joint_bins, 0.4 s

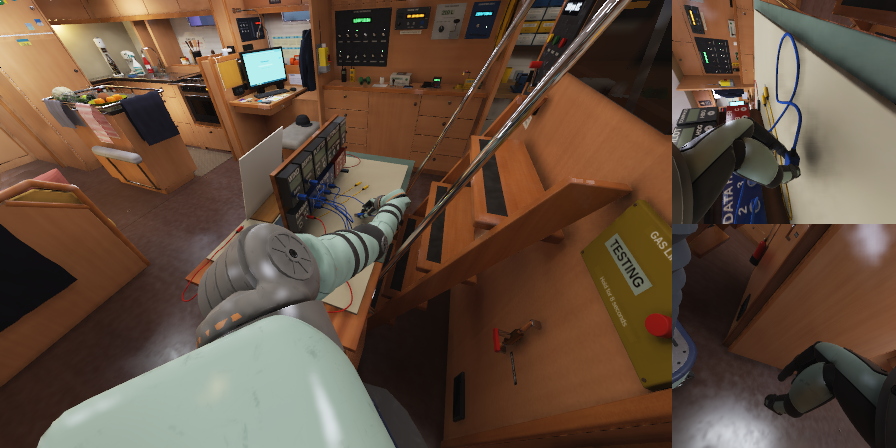R joints -27 31 -24 74 -17 1 40, 133 -339 586, 0 0 -100, 99 17 0, 13, tips 13 22 105, 13 57 105, 6 37 62. L joints 47 24 53 32 -52 -73 46, 451 648 860, -56 36 -75, -53 -85 0, 3, tips 13 -29 105, 13 -52 105, 5 -37 55. Torso joints 327. Base. Head 62 42. Camera 56 75 1463, 31 66 -68, 88 -47 -4

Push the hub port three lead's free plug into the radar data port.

128 128 128 128 128 128 128 40 128 128 128 128 128 128 128 128 128 119 91 136 228 150 100 69 0 128 128 128 128 128 128 128 127 127 128 128 128 128 128 128
